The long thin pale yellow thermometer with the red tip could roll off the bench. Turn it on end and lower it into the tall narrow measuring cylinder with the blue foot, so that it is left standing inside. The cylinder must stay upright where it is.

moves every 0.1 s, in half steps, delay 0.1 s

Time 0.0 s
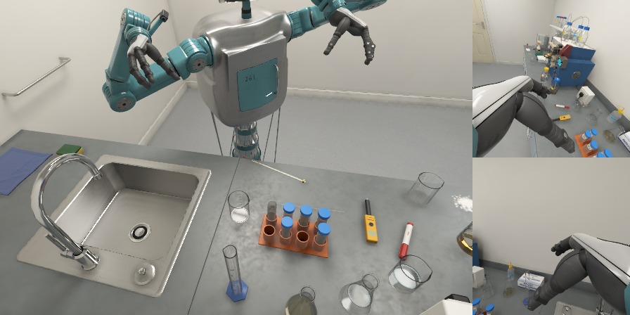C545 R448577402560565452472461412096t515488623i521606624m504606625e386618453 L574584434473562426404486523096t515512623i521394624m504394625e616568520

hold
Rm500498500
Ri498500500m500481499
Ri496500500m500456485
Ri495500500m501445462
Rm502459456
Ri498500500m502482469
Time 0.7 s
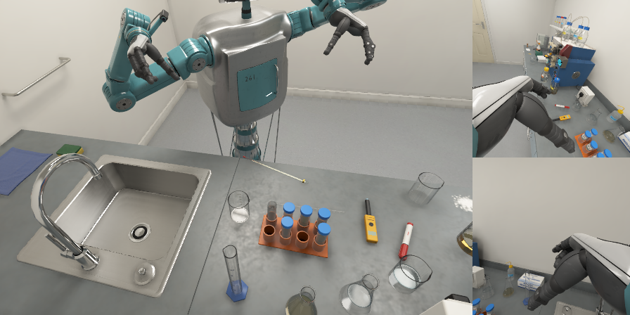C545 R447577402560564452472461412073t515488623i516605624m505548591e386618453 L574584434473562426404486523096t515512623i521394624m504394625e616568520

Rm501496487
Rm500499494
Rm500500495
hold
Re509506487
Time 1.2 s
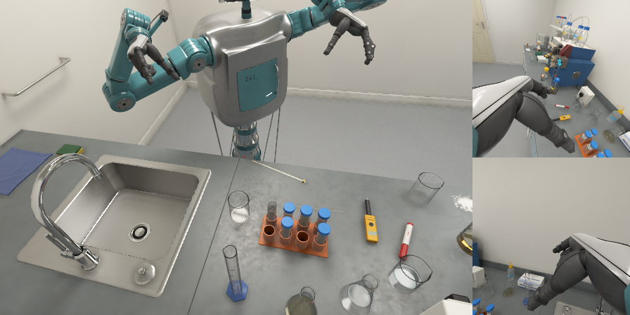C545 R448577402560564452472461412072t515488623i516605624m506544575e386618453 L574584434473562426404486523096t515512623i521394624m504394625e616568520

Re514510479
Re516510477
Re516512477
Re516508479
Rt500501500i500499500e516510479
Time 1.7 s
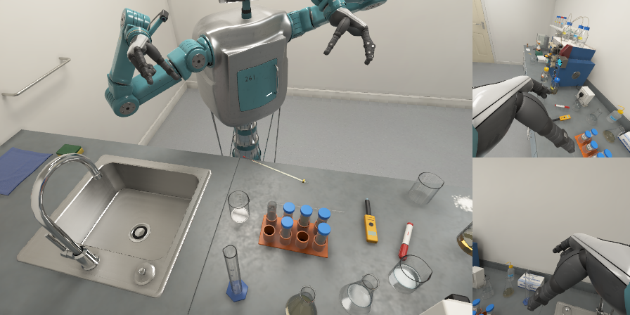C545 R447577402560564452472461412072t515488623i516605624m506544574e390620447 L574584434473562426404486523096t515512623i521394624m504394625e616568520

R501508494504502496500t500506502i499494502
R501518486509502493500t500512501i500489501
R502532480515504489500t500514500i500485498
R502542474521504486500t500511498i500488496
R507552468526506482500t500509493i500490489
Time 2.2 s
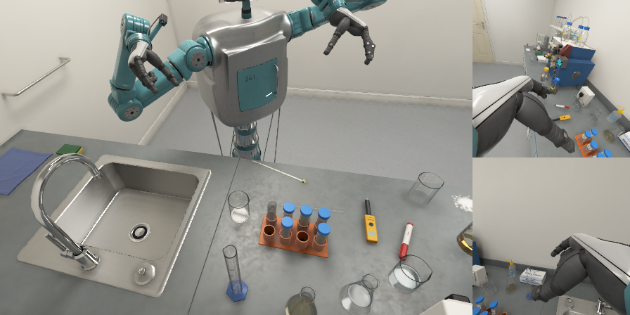C545 R448583398563565458467473410048t515503624i515588623m506544574e392624447 L574584434473562426404486523096t515512623i521394624m504394625e616568520

R511558467528506480500t500511486i501489484e501524512
R519564468530506481500t500510485i501490487
R525566468532504481500t501510488i501490493
R533570471532504481500t501512495i501490499
R541572473532504481500t501510498i500495500
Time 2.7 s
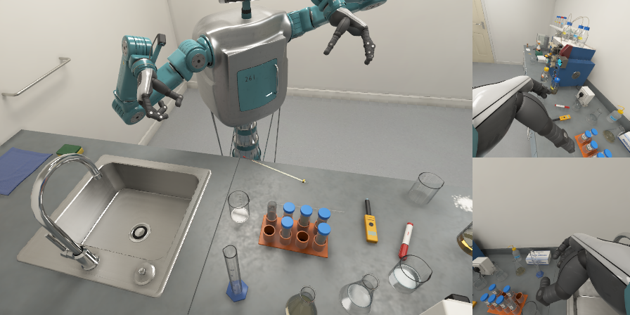C545 R454601390574562472461506408023t516519607i517572608m506544574e393630449 L574584434473562426404486523096t515512623i521394624m504394625e616568520

R550574478531504485500t501509499i501495500
R558574483533502487500t500499499
R567574488533502487500t499494500i500499500e507492485
R575570493533500489500t500498500i500498500
R580566499531498493500t501503500
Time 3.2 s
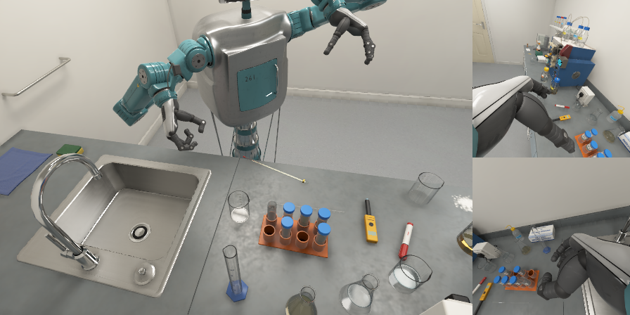C545 R471620386581558490462538416019t516522606i517567608m506544574e394628446 L574584434473562426404486523096t515512623i521394624m504394625e616568520

R584562505529498495500t501504500
R579554511524498496500t500504500
R571546514520498500500t500504499i501494498m500500499
R569542516518496502500t500501500i500499500m500500501
R578542523520494504500t500502499i500497499m500500499
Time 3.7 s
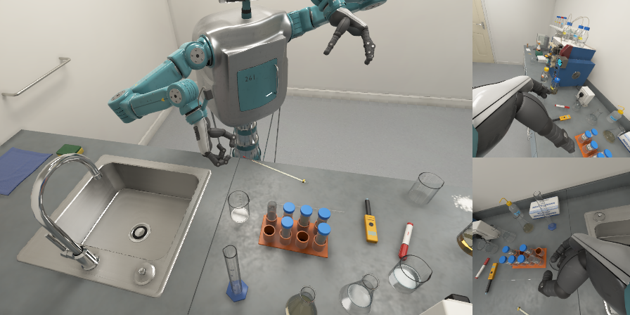C545 R492635389582557504464557426010t517528606i518563607m506544574e401622435 L574584435473562426404486523096t515512623i521394624m504394625e616568520

R588544530520494506500t500500501i499503501m500500501
R591544536515494509500
R587546542513494511500
R582550545511494513500
R578552547509494515500
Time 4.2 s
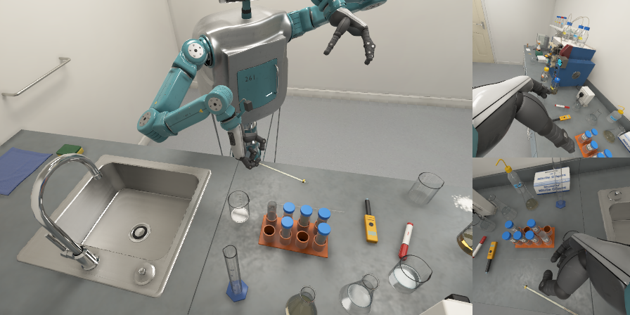C545 R515648400576563518463564433011t517528607i517566608m506544575e425635425 L574584434473562426404486523096t515512623i521394624m504394625e616568520

R576554551504494518500
R573554555500494522500
R569554558494494526500
R563554558488494527500
R550552551482496526500
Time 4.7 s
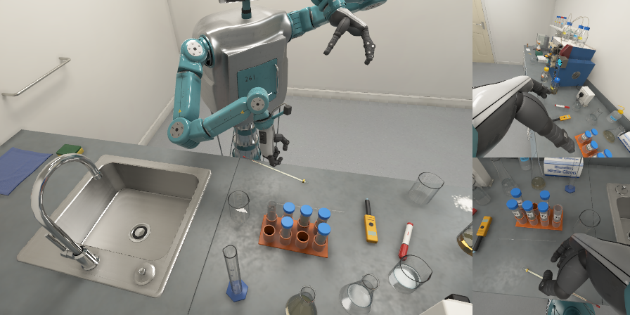C545 R533663415560578520454553429011t517528607i517566608m506544575e450642424 L574584434473562426404486523096t515512623i521394624m504394625e616568520

R539544540478496526500
R526536526474498526500
R515526515472498524500e548488500
R507518507470498519500e535466485
R500514498468498517500e528452478
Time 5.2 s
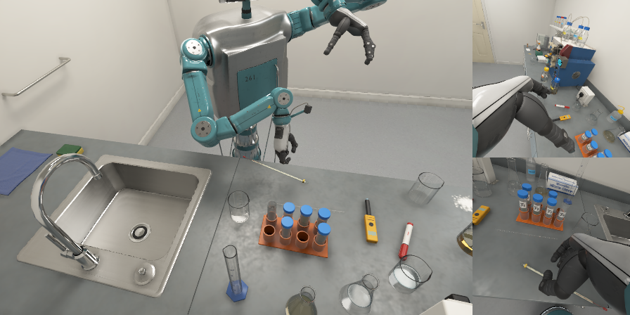C545 R539673420540591499447523419011t517528607i517566608m506544575e466640424 L574584434473562426404486523096t515512623i521394624m504394625e616568520

R497516490471500513500e522460484
R495518488475500510500e517474489
R495518490483500509500e510486495
R497514490488500505500e506494499
hold
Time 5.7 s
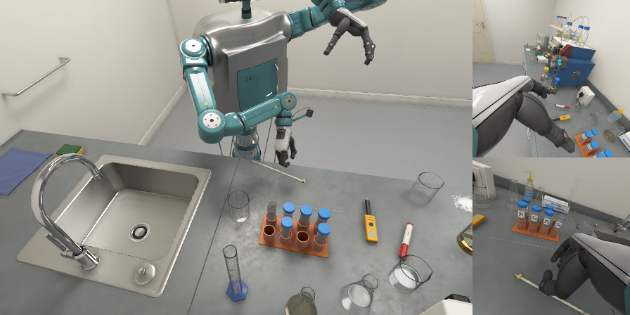C545 R538677417532593480446501416011t517528607i517566608m506544575e470633421 L574584434473562426404486523096t515512623i521394624m504394625e616568520

hold
R502502500
R510512495
R521524490
R529538489
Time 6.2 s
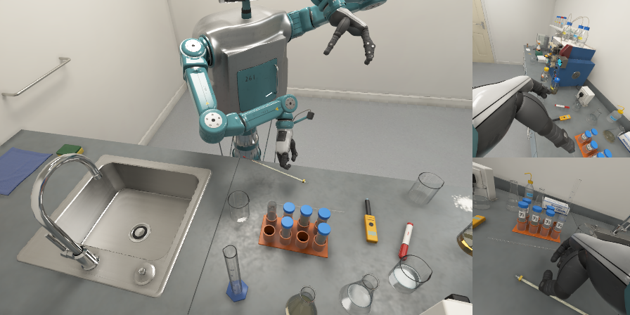C545 R540680415532593480446500416011t517528607i517566608m506544575e471634422 L574584434473562426404486523096t515512623i521394624m504394625e616568520

R531550487500498502500
R529556487
R525558488
R519550492e515514513
R512540495e511508511
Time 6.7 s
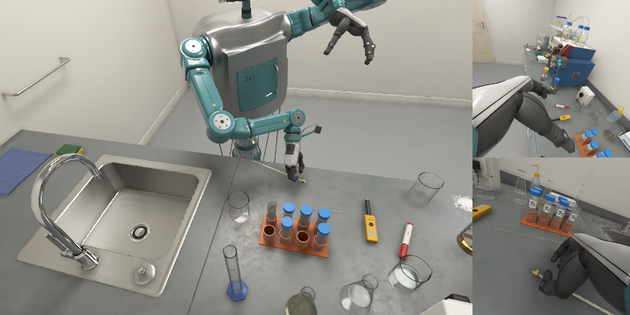C545 R547694412531593480446500416011t517528607i517566608m506544575e477639427 L574584434473562426404486523096t515512623i521394624m504394625e616568520

R506530497
R502522500
R500512500
hold
hold
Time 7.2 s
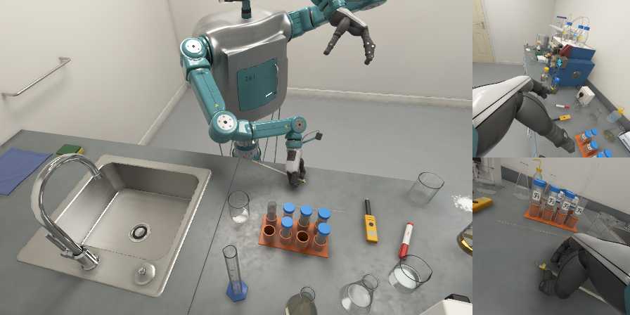C545 R548699412531593480446500416011t517528607i517566608m506544575e478640428 L574584434473562426404486523096t515512623i521394624m504394625e616568520

hold
R498502500
R498506500502502498500
R500510500
R500510500500500500500
R500500500500500500500
hold
